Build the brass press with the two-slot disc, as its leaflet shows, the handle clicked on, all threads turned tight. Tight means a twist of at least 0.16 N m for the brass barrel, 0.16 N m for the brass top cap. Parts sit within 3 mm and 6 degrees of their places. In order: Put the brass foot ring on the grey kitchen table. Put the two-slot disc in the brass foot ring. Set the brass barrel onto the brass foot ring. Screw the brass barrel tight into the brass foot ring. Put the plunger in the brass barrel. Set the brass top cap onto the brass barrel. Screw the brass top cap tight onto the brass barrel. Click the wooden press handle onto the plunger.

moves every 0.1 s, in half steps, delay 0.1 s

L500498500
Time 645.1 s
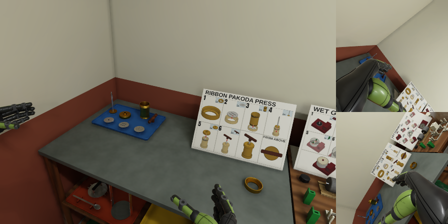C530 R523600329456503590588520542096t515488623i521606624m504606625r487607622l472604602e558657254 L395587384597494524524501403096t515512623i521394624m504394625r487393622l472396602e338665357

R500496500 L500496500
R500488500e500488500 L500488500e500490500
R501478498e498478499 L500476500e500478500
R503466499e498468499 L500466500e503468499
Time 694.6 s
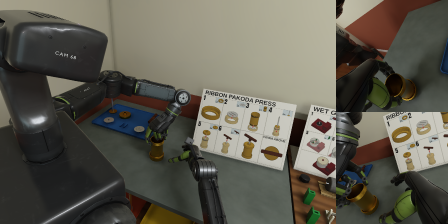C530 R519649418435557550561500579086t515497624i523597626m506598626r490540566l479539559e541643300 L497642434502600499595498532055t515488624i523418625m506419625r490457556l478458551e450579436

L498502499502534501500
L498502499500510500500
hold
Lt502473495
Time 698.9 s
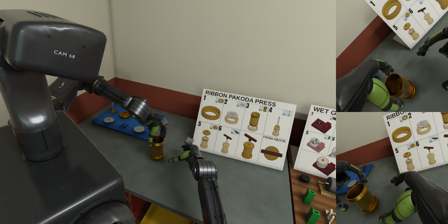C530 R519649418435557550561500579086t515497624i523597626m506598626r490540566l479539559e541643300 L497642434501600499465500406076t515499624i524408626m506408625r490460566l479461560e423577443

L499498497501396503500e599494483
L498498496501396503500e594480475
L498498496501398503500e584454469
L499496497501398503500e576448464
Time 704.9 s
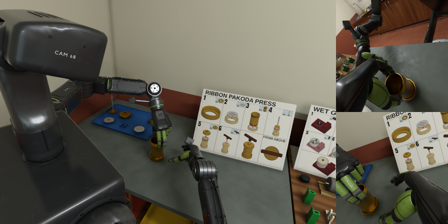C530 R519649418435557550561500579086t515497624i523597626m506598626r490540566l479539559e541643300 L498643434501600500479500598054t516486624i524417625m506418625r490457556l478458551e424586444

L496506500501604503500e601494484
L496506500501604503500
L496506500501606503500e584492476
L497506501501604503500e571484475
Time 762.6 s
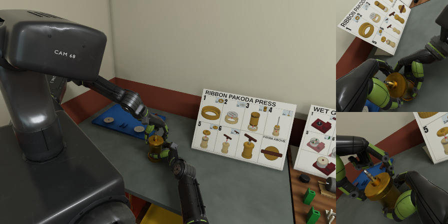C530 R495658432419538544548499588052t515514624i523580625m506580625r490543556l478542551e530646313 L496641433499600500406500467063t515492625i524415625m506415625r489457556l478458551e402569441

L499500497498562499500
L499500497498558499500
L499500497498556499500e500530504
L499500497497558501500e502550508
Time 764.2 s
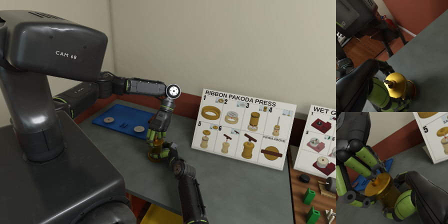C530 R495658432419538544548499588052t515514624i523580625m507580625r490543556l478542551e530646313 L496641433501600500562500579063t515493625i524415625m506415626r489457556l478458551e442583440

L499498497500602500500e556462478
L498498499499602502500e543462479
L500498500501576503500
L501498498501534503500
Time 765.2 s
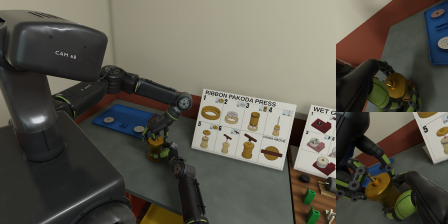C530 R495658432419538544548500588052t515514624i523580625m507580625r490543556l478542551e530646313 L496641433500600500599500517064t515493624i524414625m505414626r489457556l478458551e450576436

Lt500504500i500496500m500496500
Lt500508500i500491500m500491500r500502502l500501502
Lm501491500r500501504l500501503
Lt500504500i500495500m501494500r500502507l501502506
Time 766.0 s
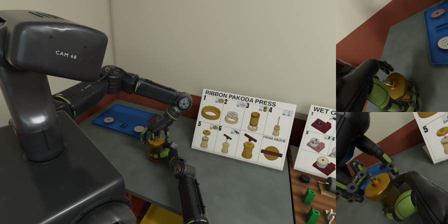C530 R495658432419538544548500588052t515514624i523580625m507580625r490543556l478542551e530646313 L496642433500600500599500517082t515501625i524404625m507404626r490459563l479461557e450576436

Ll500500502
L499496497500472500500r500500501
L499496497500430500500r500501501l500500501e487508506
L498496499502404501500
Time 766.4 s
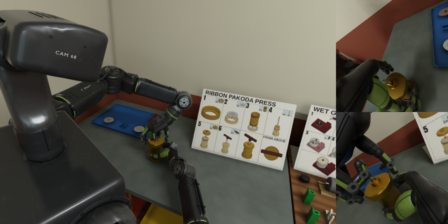C530 R495658432419538544548500588052t515514624i523580625m507580625r490543556l478542551e530646313 L496641433500600500591500541082t515501625i524404625m507404626r490459565l478461559e449577437

R499498497 L498496499502398501500
L499498497501398498500e448508520
L499498497501398498500
L498496496500398500500
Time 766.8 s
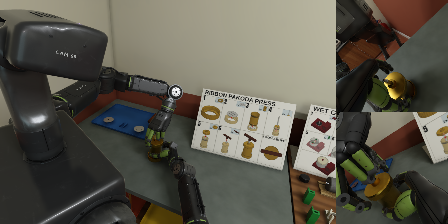C530 R495658432419538544548500588051t515514624i523580625m507580625r490543556l478542551e530646313 L496641433500600501536499593082t515501625i524404625m507404626r490460566l478461560e438579441

L498498496500398500500e417500517
L499498497501398498500
L500498496501398498500e405490506
L500498496501398498500
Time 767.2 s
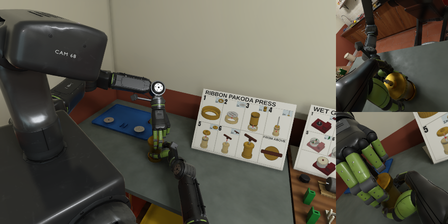C530 R495658432419538544548500588051t515514624i523580625m507580625r490543556l478542551e530646313 L496641433499600500460499591082t515501625i524404625m507404626r490460566l478461560e418578444

L499496497501398498500
L499496497501406498500e431478491
L500496496501420498500
L500496496503430499500e471460490
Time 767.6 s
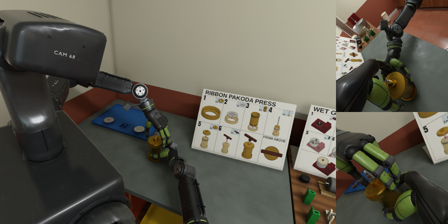C530 R495658432419538544548500588051t515514624i523580625m507580625r490543556l478542551e530646313 L496641433500600500410500543082t515501625i524404625m507404626r490460566l478461560e403573442

L499498495503436499500
L499496495500440500500e490480494
L499498495500442500500e487506499
L500498496500442500500e496522502
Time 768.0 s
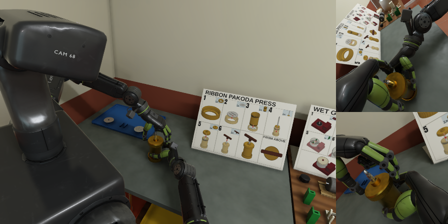C530 R495658432419538544548500588051t515514624i523580625m507580625r490543556l478542551e530646313 L495641433499600500400499498082t515501625i524404625m507404626r490460566l478461560e400569441

L502498497500434500500e503538507
L501496498502426501500e515544509
L500496500503418499500e532538510
L501496498503408499500
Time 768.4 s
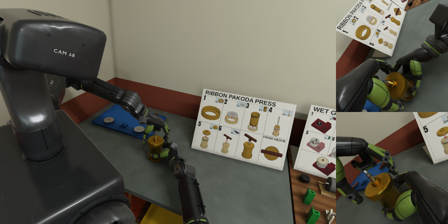C530 R495658432419538544548500588051t515514624i523580625m507580625r490543556l478542551e530646313 L495641433500600500416500446082t515501625i524404625m507404626r490460566l478461560e403577442

L502498497500400500500
L504496498502398501500
L501498498502398501500e607488497
L499498497502396501500
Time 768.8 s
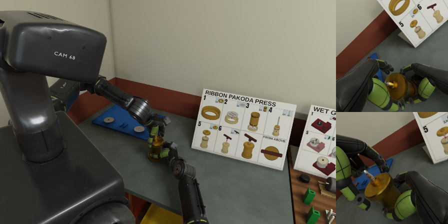C530 R495658432419538544548500588051t515514624i523580625m507580625r490543556l478542551e530646313 L496641433501600499476500403082t515501625i524404625m507404626r490460566l478461560e423577443

L499498497501396503500e602490482
L499500495500398504500e595462474
L499498497500396504500e589440465
L498496499501396503500e576450464
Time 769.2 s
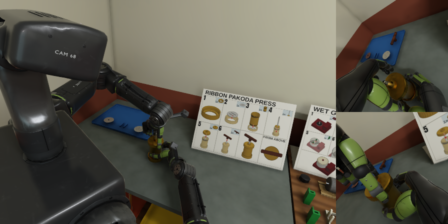C530 R495658432419538544548500588051t515514624i523580625m507580625r490543556l478542551e530646313 L496642433501600500552499415082t515501625i524404625m507404626r490460566l478461560e443570438

L499494497501412503500e552472473
L499494497502452501500
L499496497
hold
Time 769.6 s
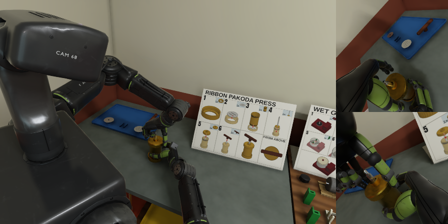C530 R495658432419538544548500588051t515514624i523580625m507580625r490543556l478542551e530646313 L496641433500600501582500443082t515501625i524404625m507404626r490460566l478461560e449566435

hold
Lt500496500i500505500m500504500
hold
Lt500496500m500504500
Lt500496500i500505500m500505500
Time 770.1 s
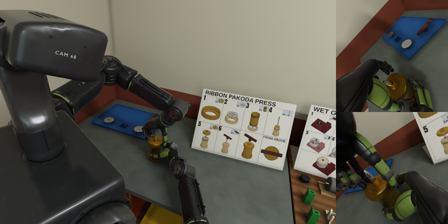C530 R495658432419538544548500588051t515514624i523580625m507580625r490543556l478542551e530646313 L496641433500600500582500442075t515498625i524409625m507408626r490460566l478461560e449566435

Lt500496500i500505500m500505500
Lt500496500i500505500m500505500
Lt500501500i500505500m500505500
Li499500500m500505500
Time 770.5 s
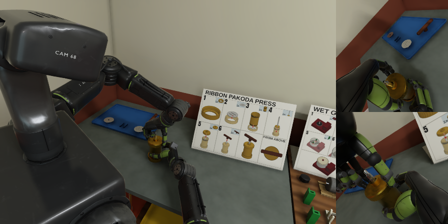C530 R495658432419538544548500588051t515514624i523580625m507580625r490543556l478542551e530646313 L495641433500600500582500442067t515496625i524414625m507414626r490460566l478461560e449566435

Lt500493500i499503500m500503499
Lt501482500i499508500m500507499r500500498l501500498
Lt502472497i499513499m499512497r500500497
L499498497i499513499m499513497l501500497
Lt502473497i499514499m500514497r500500497l501500497
Li499515499r500500497
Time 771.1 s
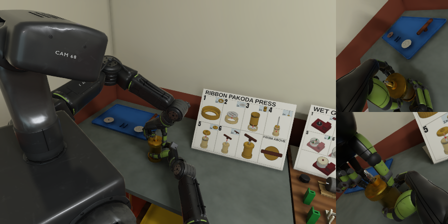C530 R495658432419538544548500588051t515514624i523580625m507580625r490543556l478542551e530646313 L496641433500600500581500442063t515493625i524415625m506415625r490460563l479461557e449567435

Li499514499l501500498
Lt501473497r500499497l500500498
hold
Lr500499497l500500498
L501498498500516500500
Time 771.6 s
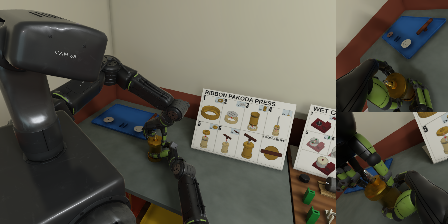C530 R495658432419538544548500588051t515514624i523580625m507580625r490543556l478542551e530646313 L496641433500600500582500442063t514493625i524415625m507415625r490459559l479461554e449567435

L501498498500556500500e485482502
L499500497500590500500r500499498l500499499
L499500497500600500500
L499500497497602501500e436484517
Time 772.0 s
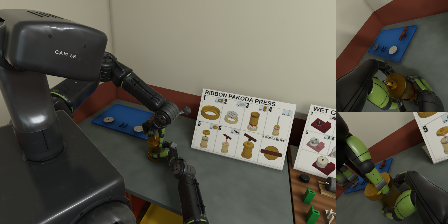C530 R495658432419538544548500588051t515514624i523580625m507580625r490543556l478542551e530646313 L496641433500600500537500407063t514493625i524415625m506415625r490458557l478460552e442563437

L499498497497602501500t503473497r500499499l500499499
L499500497500602500500
L498500496500604500500e393526522
L499500495498602499500e384546518
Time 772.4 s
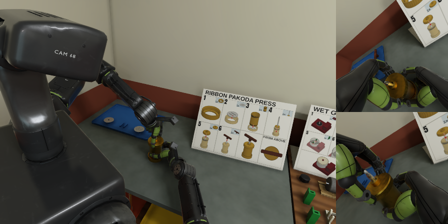C530 R495658432419538544548500588051t515514624i523580625m507580625r490543556l478542551e530646313 L496641433500600500460500408063t515493625i524415625m506415625r490458556l478459551e422563441

L499500497498602499500
L498500496498598499500
L498500496498584499500
L498500496497572501500t500474497m500513498r499499500l500499500
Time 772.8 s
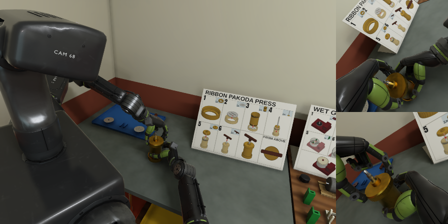C530 R495658432419538544548500588051t515514624i523580625m507580625r490543556l478542551e530646313 L496641433500600500409500458063t516493625i524415625m506415625r490458556l478459551e403569441

L498500496499566502500
L498500496498560499500
L498500499497556501500e499514502
L498500499499556502500e501532505
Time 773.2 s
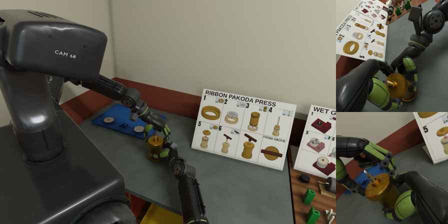C530 R495658432419538544548500588051t515514624i523580625m507580625r490543556l478542551e530646313 L496641433500600501400500504063t514493625i524415625m506415625r489457556l478458551e400570441

L498500499499562502500e506552509
L499500497497568501500e515556509
L499500497497574501500e532552510
L498500499499586502500
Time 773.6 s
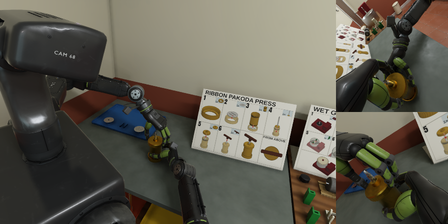C530 R495658432419538544548500588051t515514624i523580625m507580625r490543556l478542551e530646313 L496641433501600501415500553063t515493625i524415625m507415625r489457556l478458551e403581443

L498500499498596503500
L499500497496602502500
L499500497497604501500
L499500497499604502500e602504494
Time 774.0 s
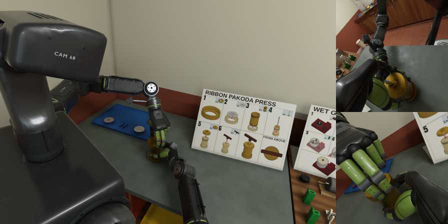C530 R495658432419538544548500588051t515514624i523580625m507580625r490543556l478542551e530646313 L496642433501600500474500597063t515493625i524414625m507415625r489457556l478458551e420585444

L499500497501604503500e599492487
L499498497501604503500
L500498500500602504500e586494477
L501500498500602504500e578482475
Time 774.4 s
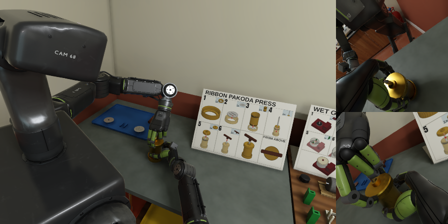C530 R495658432419538544548500588051t515514624i523580625m507580625r490543556l478542551e530646313 L495642433501600500550499587063t514493624i524414625m506414625r489457556l478458551e439584441

L501498498499604502500e561472476
L501498498500604500500e548462478
L499498497502598501500e539464482
L499498497501564503500
